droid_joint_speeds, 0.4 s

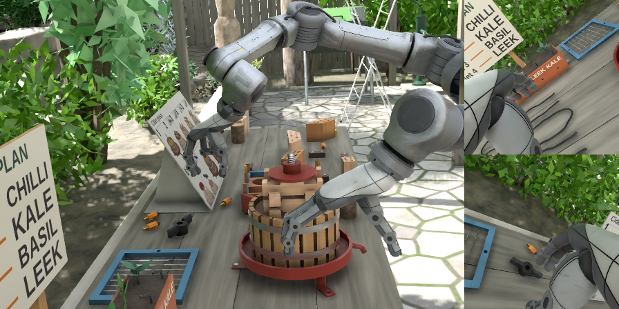R joints 104 39 -98 72 -103 78 -87, 742 -113 183, -1 0 -100, 80 -60 -1, 53, tips 13 16 134, 25 85 135, 7 85 135, -11 44 71. L joints 83 99 -87 127 74 -43 42, 587 389 203, 3 -1 -100, -96 27 -3, 104, tips 7 27 126, 25 -129 125, 7 -129 125, -12 -129 121. Torso joints 658. Base. Camera 833 1143 602, -11 -95 -29, -99 14 -7

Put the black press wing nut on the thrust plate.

[-0.31, -0.01, -0.02, -0.50, -0.08, -0.39, -0.49, 0.49, 0.000, 0.000, 0.000, 0.000, 0.000, 0.000, 0.000, 0.000, 0.000, 0.000, 0.000, 0.000, 0.00, 0.00, 0.00, 0.00, 0.00, 0.00, 0.00, 0.00, 0.000, 0.000, 0.000, 0.000, 0.000, 0.000, 0.000, 0.000, 0.000, 0.000, 0.000, 0.000, 0.000, 0.000, 0.000, 0.000]
